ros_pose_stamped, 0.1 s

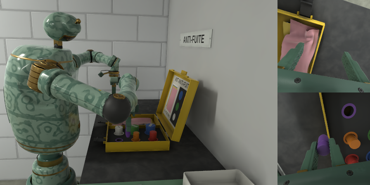R 390 -137 949, 0 -1 -100, 3 100 -1, 23. L 341 289 1006, -1 0 -100, 0 100 0, 80. Base. Camera 284 -1053 1328, 16 96 -22, 99 -16 2
right_pose: {position: {x: 0.3896, y: -0.1374, z: 0.9489}, orientation: {x: -0.015, y: -1.000, z: 0.006, w: 0.000}}
right_gripper: {position: 0.0229}
left_pose: {position: {x: 0.3406, y: 0.2893, z: 1.0056}, orientation: {x: 0.001, y: -1.000, z: 0.001, w: 0.003}}
left_gripper: {position: 0.0803}
base: {forward: 0.0000, left: 0.0000, turn_left: 0.000}

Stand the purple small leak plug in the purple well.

right_pose: {position: {x: 0.3727, y: -0.1006, z: 0.9460}, orientation: {x: -0.015, y: -1.000, z: 0.004, w: 0.001}}
right_gripper: {position: 0.0198}
left_pose: {position: {x: 0.3408, y: 0.2895, z: 1.0055}, orientation: {x: 0.001, y: -1.000, z: 0.001, w: 0.003}}
base: {forward: 0.0000, left: -0.0002, turn_left: 0.000}
